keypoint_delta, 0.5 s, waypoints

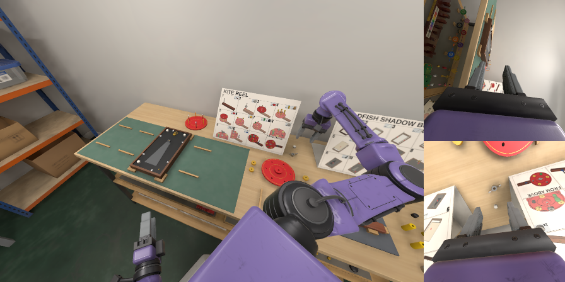R 471 494 518, -3 100 6, -91 -5 42, 55. L -217 535 152, -30 8 95, -3 -100 8, 40. Base. Head -43 45. Camera 625, 0 71 71, 100 0 0

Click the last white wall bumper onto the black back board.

R525560539499502515500497515 L500500501 B500500500 E500500
